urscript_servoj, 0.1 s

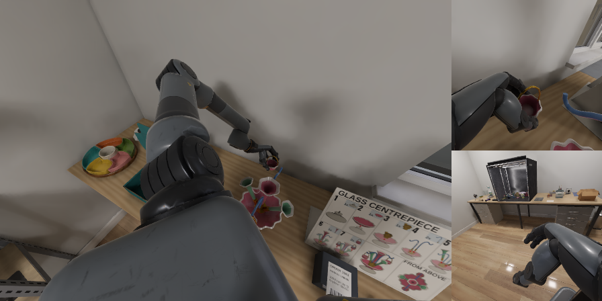R joints 119 11 -132 134 -65 64 86, 179 -224 295, 41 -51 -75, -79 -62 -1, 68, tips 16 4 123, 27 89 125, 6 89 125, -13 40 66. L joints 39 94 -85 92 -144 -20 -75, 480 393 190, 21 -65 -73, -95 -31 1, 44, tips 17 -14 124, 26 -75 125, 6 -75 125, -14 -43 56. Torso joints 825. Base. Head 65 48. Camera 84 72 799, 28 61 -74, 91 -42 0
servoj([2.0721, 0.1886, -2.3093, 2.3323, -1.1386, 1.1173, 1.4998]) # right
rq_move(74) # right
set_thumb([0.016, 0.004, 0.123]) # right
set_index([0.027, 0.089, 0.125]) # right
set_middle([0.006, 0.089, 0.125]) # right
set_ring([-0.013, 0.040, 0.066]) # right
servoj([0.6830, 1.6488, -1.4869, 1.5991, -2.5046, -0.3454, -1.3070]) # left
rq_move(138) # left
set_thumb([0.017, -0.014, 0.124]) # left
set_index([0.026, -0.075, 0.125]) # left
set_middle([0.006, -0.075, 0.125]) # left
set_ring([-0.014, -0.043, 0.056]) # left
set_torso([0.825])
set_base([0.000, 0.000, 0.0000])
set_head([1.1355, 0.8383])

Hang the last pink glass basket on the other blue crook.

servoj([2.0718, 0.1882, -2.3104, 2.3337, -1.1401, 1.1154, 1.5017]) # right
rq_move(72) # right
set_thumb([0.017, 0.003, 0.123]) # right
set_middle([0.006, 0.089, 0.124]) # right
servoj([0.6657, 1.6084, -1.4542, 1.6169, -2.4749, -0.3017, -1.3667]) # left
rq_move(177) # left
set_thumb([0.018, -0.031, 0.122]) # left
set_index([0.025, -0.066, 0.123]) # left
set_middle([0.006, -0.068, 0.122]) # left
set_ring([-0.013, -0.043, 0.056]) # left
set_base([0.000, 0.000, -0.0004])
set_head([1.1342, 0.8383])
